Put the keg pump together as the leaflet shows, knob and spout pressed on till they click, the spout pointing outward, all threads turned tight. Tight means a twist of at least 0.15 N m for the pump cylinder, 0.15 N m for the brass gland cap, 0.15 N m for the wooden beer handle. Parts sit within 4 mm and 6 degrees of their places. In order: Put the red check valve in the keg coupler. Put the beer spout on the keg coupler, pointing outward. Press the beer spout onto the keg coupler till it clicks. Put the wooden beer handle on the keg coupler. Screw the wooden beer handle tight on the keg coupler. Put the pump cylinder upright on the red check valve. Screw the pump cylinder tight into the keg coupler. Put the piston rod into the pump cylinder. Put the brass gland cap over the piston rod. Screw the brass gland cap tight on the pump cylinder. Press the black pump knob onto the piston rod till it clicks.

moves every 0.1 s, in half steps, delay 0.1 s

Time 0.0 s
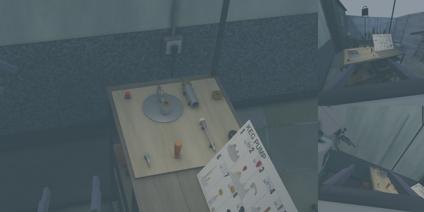C544 R455757444495513599595469508128e433818368 L386771560594529485490483402128e309820598

hold
R500496500 L500496500
R500486500e500486500 L500486500e500486500
R500474500e500474500 L500474500e502476499
R500464500e500464500 L500464500e502464499
R500454500e501454497 L500454500e497452502
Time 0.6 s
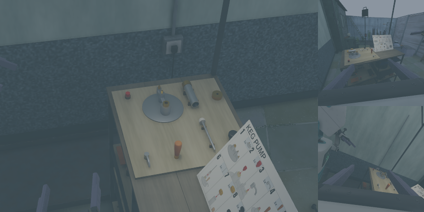C544 R455752444495513599595469508128e433815368 L386766560595529485490483402128e309816598

R500450500e501450497 L500450500e493446504
R500456500e502456499 L500456500e497454502
R500460500e500460500 L500460500e500460500
R500460500e500460500 L500460500e500462500
R500462500e500464500 L500462500e502464499
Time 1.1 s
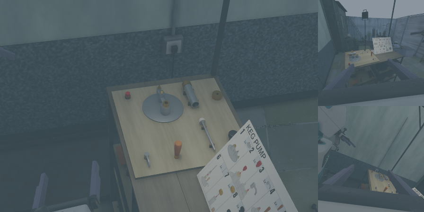C544 R455740444495513599595469508128e433803368 L386754560594529485490482402128e308803599

R500464500e500464500 L500462500e500464500
R500464500e498464501 L500464500e502464499
R500460500e500460500 L500460500e502462499
R500458500e500458500 L500458500e500458500
R500460500e500460500 L500458500e500458500
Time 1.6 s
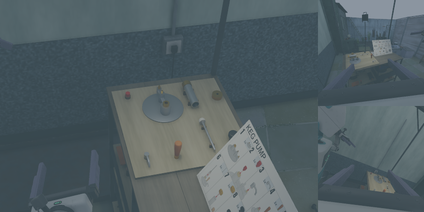C544 R455729444495513599595469508128e433792368 L386743560594529485490483402128e308793599

R500460500e500460500 L500460500e500460500
R500462500e501462502 L500462500e502464499
R500466500e499466503 L500466500e505468497
R500476500e499476505 L500476500e509480495
R500488500 L500488500e505490497
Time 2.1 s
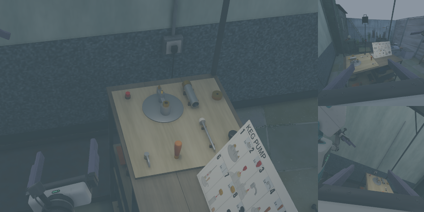C544 R455719444495513599595469508128e433781368 L386733560594529485490482402128e308782598

hold
hold
hold
hold
hold
B502500496
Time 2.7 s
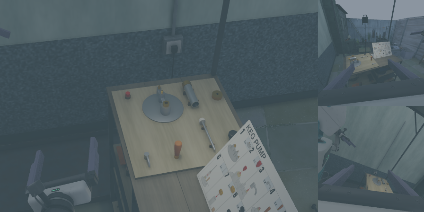C544 R455718444495513599595469508128e433780368 L386732560594529485490483402128e309781598

B507500487
B513500474
L504500500 B519499462
R502500499 B524499452
B529499443
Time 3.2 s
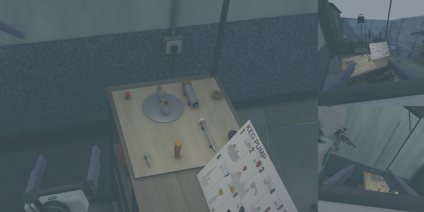C544 R458718437504513599595469500128e430780365 L400732559593529476481482403128e323781603

B532498435
L503500501 B535497429
R501500497 B537497426
L501500497 B537498425
R500500500 B537498425
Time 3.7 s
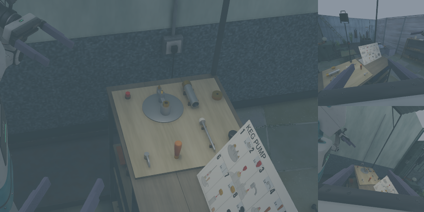C544 R463718415530513594592469475128e417780354 L439732549583529453456482412128e373781611

B536497427
B534497432
B530498439
B526499447
B521499456
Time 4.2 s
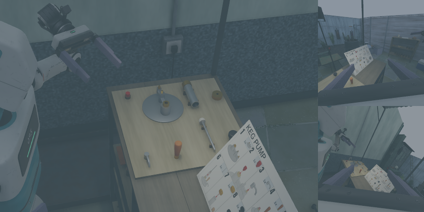C544 R462718394553513584582469452128e402780346 L473732529568529433435482426128e428781606

B516500467
R500500500 L498500501 B510500479
B505500492
R500498504 L498500504 B505500506
B512500523
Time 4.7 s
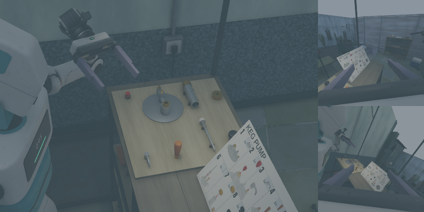C544 R460718387560513579578469445128e395780345 L483732521562529427429483432128e449781600

B521501539
R507502500 L505502501 B530502552
B535502560
L501500502 B538502565
R501500502 B538502566
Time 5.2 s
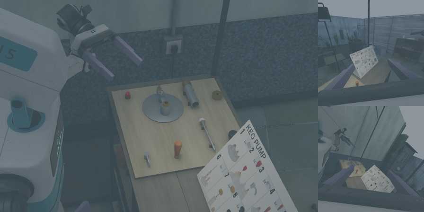C544 R490718401545513588586469460128e428779346 L488732536574529440442483420128e442781606

B535502562
B530502554
B522501541
R496500498 B514500526
hold
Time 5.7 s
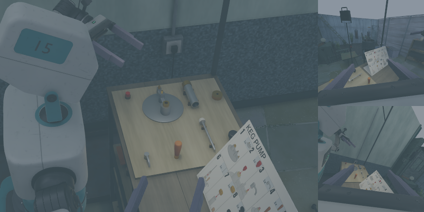C544 R521718422526513596593469479128e474779356 L491732554585529456459482410128e431781614

R497498495 L498498497
hold
L500500500
R501502502
hold
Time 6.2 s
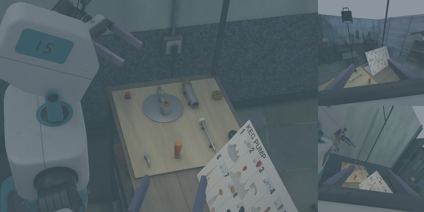C544 R521718422526513596593469479128e477779357 L491732554585529457460483410128e430781614

hold
hold
L499504503500500500460
L496520516501500502460
L493540535501498502460
L493554558503494505500e491562470
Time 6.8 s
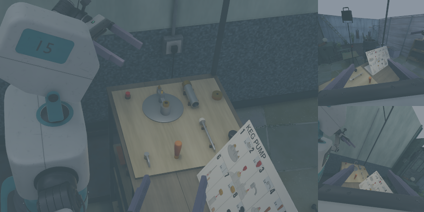C544 R521718422526513596593469479128e477780358 L491733555585529457460483410128e430784613

L489566574507490512460e450552476
L485576575509486515460e424546479
L482584570509484515460e415544472
L481588565510484517475e412540467
L482588563509484518500e409532462
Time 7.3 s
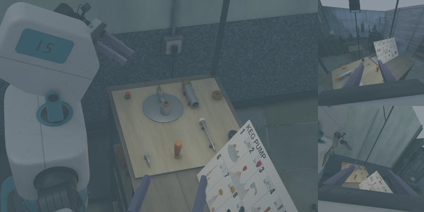C544 R521718422526513596593469479128e477780358 L488750572586538465469484406055e418800604

L481590561509484518500e406526457
L481592561510484517500e404518453
L481592558510484517500e418516449
L482594555510484517500e444522447
L483596553510484517500
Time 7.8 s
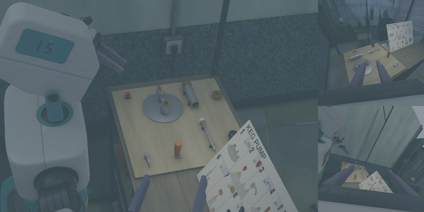C544 R521718422526513596593469479128e477780358 L482775589583553481485488402041e394807591

L482596551510484517500
L485596549509484518500
L489596547509484518500
L493590542509486515500
L498580536506490510500
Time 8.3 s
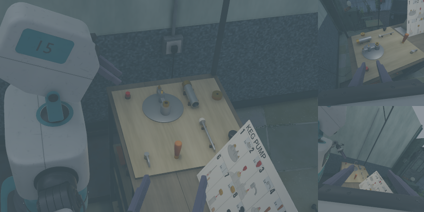C544 R521718422526513596593469479128e477780358 L478804604574568499502496400041e385813577

L507560524503494505500
L513540513502496503500
L509520506
hold
hold
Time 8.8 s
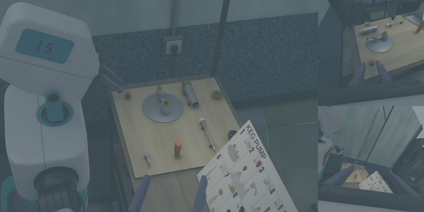C544 R521718422526513596593469479128e477780358 L479819610569572505507500400041e384816571

hold
L512512500
L526526501
L532532502
L532530502
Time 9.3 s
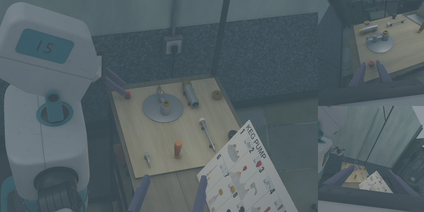C544 R521718422526513596593469479128e477780358 L483822610569572505507500400041e385816571

L524526502
L517518501
hold
hold
hold
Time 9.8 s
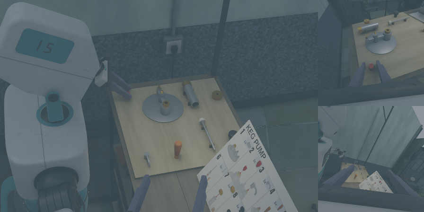C544 R521718422526513596593469479128e477780358 L488827611570572505507500400041e387818571

L500500500499500498460
hold
hold
hold
hold
hold
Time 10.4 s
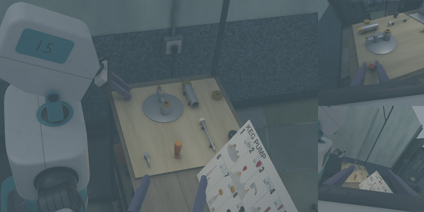C544 R521718422526513596593469479128e477780358 L488827611570571505508499400024e387818571

hold
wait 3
L500484500
L505466497
L528448485500504500500
L552438471500510500500
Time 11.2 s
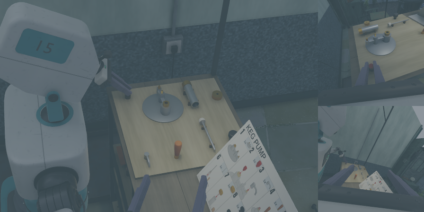C544 R521718422526513596593469479128e477780358 L488824611570571505507499400018e388817573

L573442458500516500500e565482573
L585452451500518500500
L590460448500518500500
L592468447501518497500
L590480448500518496500
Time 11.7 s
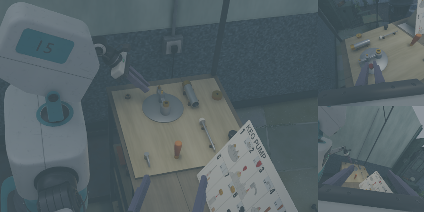C544 R521718422526513596593469479128e477780358 L508809599569572496494500400018e405810593

L580494451499516498500e572488519
L558510465
L534520479499504498500
L513516490
L503508498
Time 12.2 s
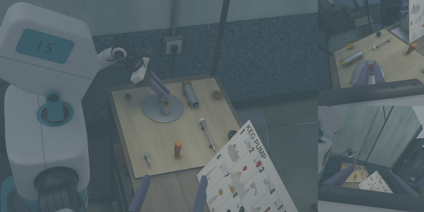C544 R521718422526513596593469479128e477780358 L526809589569572488483500401018e421808598

hold
hold
L500504500
L500508500
L500516500
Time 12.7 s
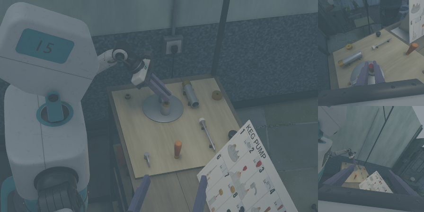C544 R521718422526513596593469479128e477780358 L526810589569571488483500401018e420808597

L500520500
L499518498
L500512500500500500523
L500506500
L500502500
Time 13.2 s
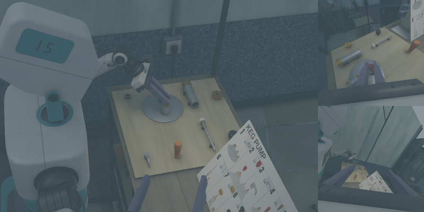C544 R521718422526513596593469479128e477780358 L526815589569571488483500401018e418810595

hold
hold
hold
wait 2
L488488503
L474476499500502500500
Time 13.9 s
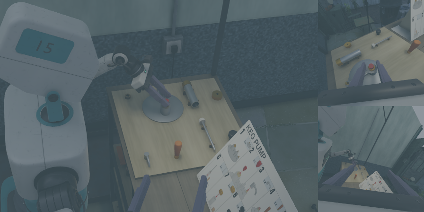C544 R521718422526513596593469479128e477780358 L526815589569571488483500401041e418810595

L463470473506510506500
L459470443513522513500
L462482418520538521500
L467496403524550528500
L470506401527556533500e588436540
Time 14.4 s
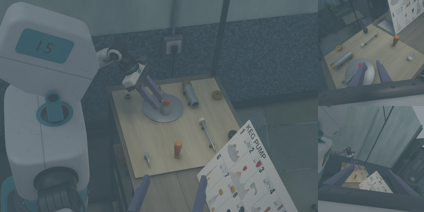C544 R521718422526513596593469479128e477780358 L516808575557580483462508408041e420803602

L473512402527556533500e600430530
L476516402526556531500e611436510
L477518404526556531500e621446487
L479520408529556532500e626450468
L481524411528554530500e621452452
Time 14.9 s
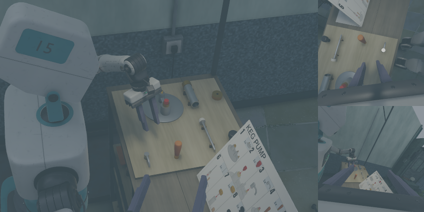C544 R521718422526513596593469479128e477780357 L509812548521597486419510443041e448787606

L484530421523546526500e597456452
L489536436517536520500e573464455
L493536458509522511500e541474475
L497530476503510505500e516484492
L499516491e503492501
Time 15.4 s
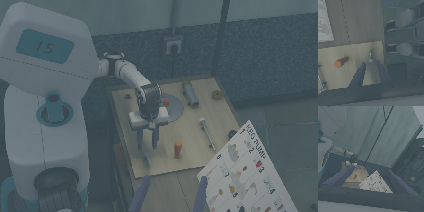C544 R521718422526513596593469479128e477780358 L506820532501600500404501473041e472776595

hold
hold
hold
L500522500e494500506
L500542500499502498500e490496511
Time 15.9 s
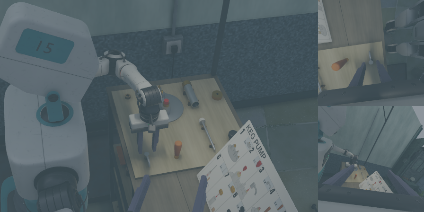C544 R521718422526513596593469479128e477780358 L506822531500600500403500474041e473775595

L500542500e491500508
L500530500
L500518500
hold
hold
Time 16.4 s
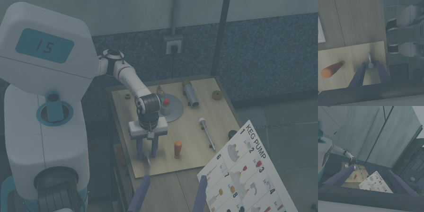C544 R521718422526513596593469479128e477780358 L506831531500600500403500475041e471776596

L499500498500500500460
hold
L500500500
hold
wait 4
L500480500
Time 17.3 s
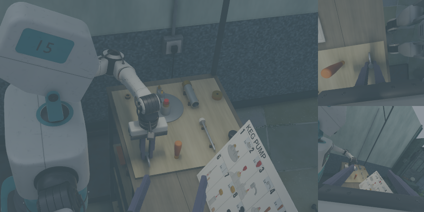C544 R521718422526513596593469479128e477780358 L506831531500600500403500475018e471776596

L500460504500496500500e507466508
L505446532500478500500e492446526
L510442562498456501500
L511452575498430501500
L511466580501410502500
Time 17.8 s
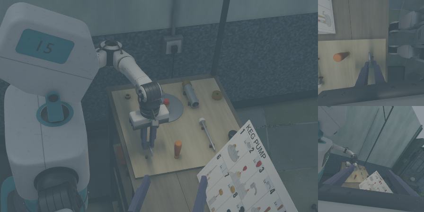C544 R521718422526513596593469479128e477780358 L507821538501600499409500459018e469767601

L511472580501402502500
L512476582500400500500
L512480582502400499500
L512482582503402501500
L512484582503402501500
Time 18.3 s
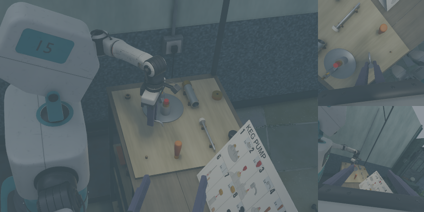C544 R521718422526513596593469479128e477780358 L510813560501600499477499403018e457763610

L510486583502400499500
L511488584502400499500
L511490584500402500500
L512492582500402500500
L512494582502402499500
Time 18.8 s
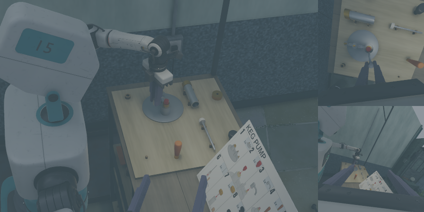C544 R521718422526513596593469479128e477780358 L513810580500600500558500419018e448761614

L510498583503402501500e485488507
L511500584502402499500
L511506584502414499500
L511516580502430499500
L509524558502458499500
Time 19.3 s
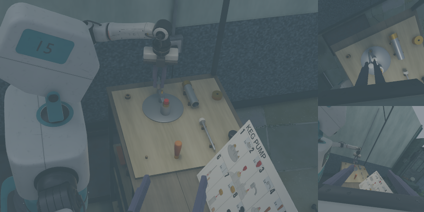C544 R521718422526513596593469479128e477780357 L516809606500600500600500505018e444759616

L505526532502482499500
L501518513
hold
hold
hold
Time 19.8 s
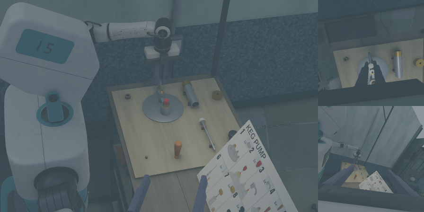C544 R521718422526513596593469479128e477780357 L518814614500600501597499526018e444761616

hold
L500504500
L499510498499502503500
L499518498
L502524499
L500522500
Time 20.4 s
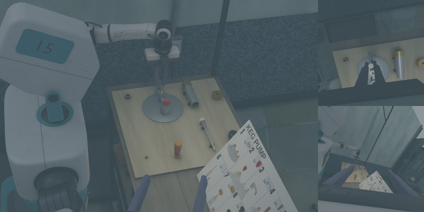C544 R521718422526513596593469479128e477780357 L518817614499600501597501525018e444761616

L500516500
hold
L500502500
L500502500500500500500
hold
L500502500500500500510
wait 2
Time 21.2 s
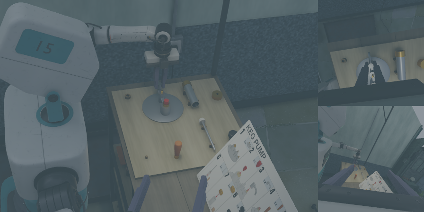C544 R521718422526513596593469479128e477780357 L518820614500600501597500525018e443762616

hold
L500498500
L500480500
L500462500
L500472500
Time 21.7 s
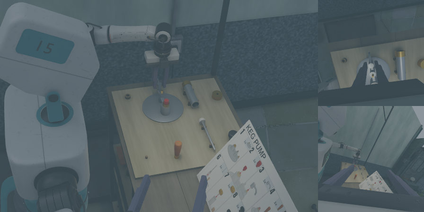C544 R521718422526513596593469479128e477780357 L518819614499600501597500525028e444762616

L500492500
hold
L500500500500500500472
hold
hold
hold
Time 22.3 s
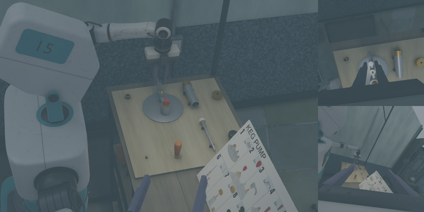C544 R521718422526513596593469479128e477780357 L518815614500600501597500525028e444761616

hold
hold
hold
L500506500
L500514500
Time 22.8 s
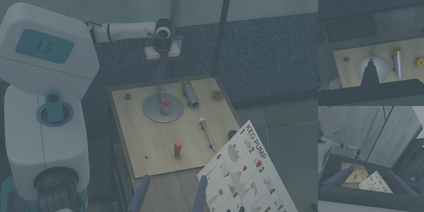C544 R521718422526513596593469479128e477780357 L518815614500600501597500525000e444761616

L500522500
L500530500
L500536500
L500538500
L500540500
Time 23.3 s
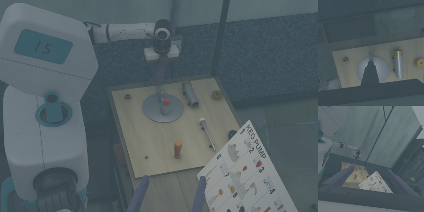C544 R520718422526513596593469479128e477780358 L518816614501600501597499525000e444761616

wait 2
L500514500
L501488495499502503540
L509460464498510501540
L513440429499522498540
L518450407502536499540
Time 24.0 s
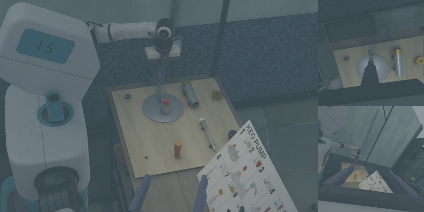C544 R521718423526513596593469479128e477780357 L518812611499600500598501522000e445760615

L522468398500548500540e542480484
L522480393498552501500e547472481
L521482391500554500500e548468478
L521486391500554500500e552476473
L522492390498552501500e552478466
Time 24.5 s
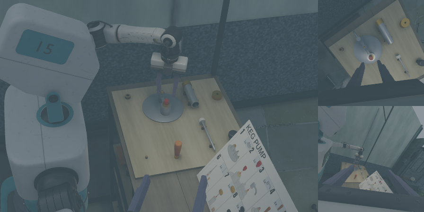C544 R521718422526513596593469479128e477780357 L524803583500600501598500478048e457754611

L521498391498552501500e554480462
L522498393500554500500e557486456
L523502392499554498500e557494451
L523506392497550499500
L519516400498544501500
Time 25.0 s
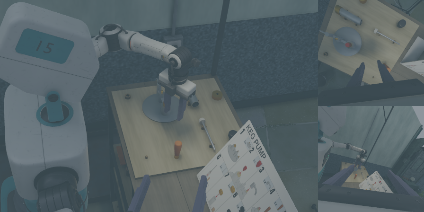C544 R521718422526513596593469479128e477780358 L530802553500600501574501433048e473750599

L517524412500536500500
L514528438499520498500
L509528464499508498500
L503518486
hold
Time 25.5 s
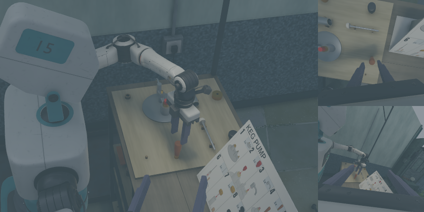C544 R521718422526513596593469479128e477780358 L534808533500600501553501415048e484752587

L500500500
hold
L500504500
L498520501
L498536501498500501500
L500544500
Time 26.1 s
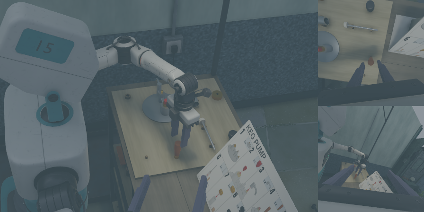C544 R521718422526513596593469479128e477780358 L534809533500600501553500415048e484753587

L500544500
L500534500
L500524500
hold
hold
